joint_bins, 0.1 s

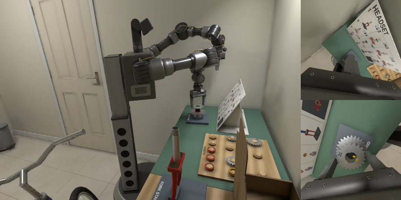R joints 97 -7 -111 93 -68 6 85, 453 34 882, 0 0 -100, -97 -25 0, 87. L joints 124 2 -131 63 -70 47 -16, 631 140 1124, 0 0 -100, 30 -95 0, 0. Torso joints 735. Base. Camera 79 -1183 1390, 2 94 -33, 100 -5 -8

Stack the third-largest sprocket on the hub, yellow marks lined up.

127 128 127 127 128 127 128 175 128 128 128 128 128 128 128 0 128 128 128 128
